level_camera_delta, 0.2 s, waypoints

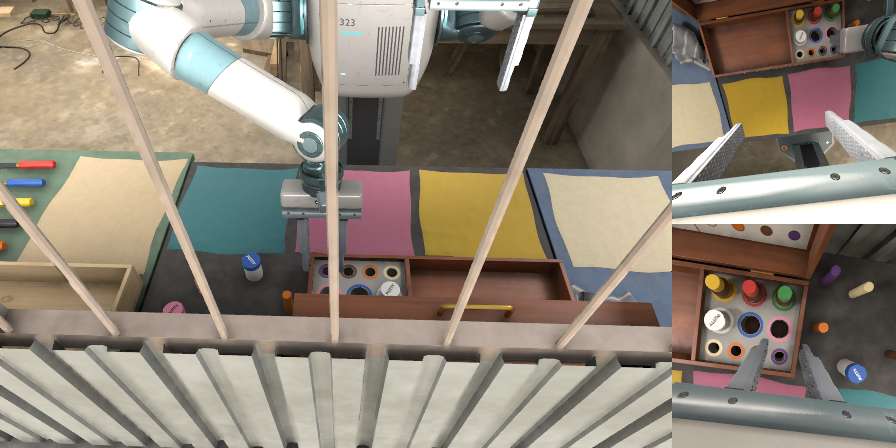R -27 691 481, -1 98 -22, -100 0 4, 49. L 186 410 629, 0 100 0, -100 0 3, 128. Base. Camera 784, -1 77 64, 100 1 0

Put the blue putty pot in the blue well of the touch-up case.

R431500518500500500504 L500500500500500500500 B500500500
